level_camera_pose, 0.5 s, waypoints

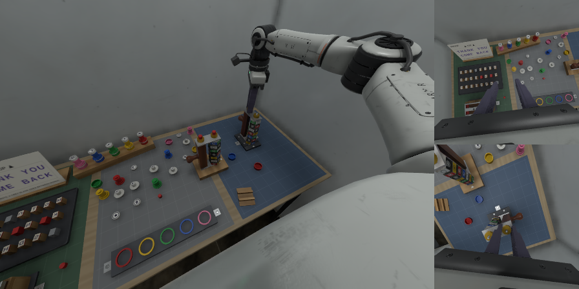R 146 371 554, 0 100 0, 7 0 100, 24. L -442 221 111, -16 93 34, 91 0 42, 49. Base. Head -25 48. Camera 1356, 0 74 67, 100 0 0
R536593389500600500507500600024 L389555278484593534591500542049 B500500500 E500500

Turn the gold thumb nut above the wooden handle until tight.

R536593388500600500595500532000 L390555278484593534590500543049
